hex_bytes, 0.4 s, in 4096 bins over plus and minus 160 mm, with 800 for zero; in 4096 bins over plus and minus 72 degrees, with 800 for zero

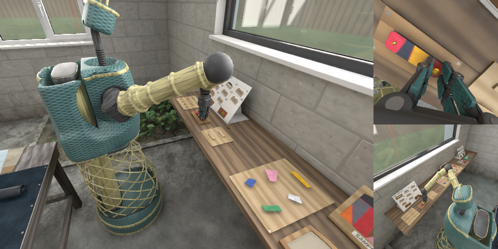R 129 680 1096, 0 100 0, 64 0 -77, 19. Base. Camera 733, 1 57 82, 100 -1 0

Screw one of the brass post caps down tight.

8038007FC7FE802301D39800800800
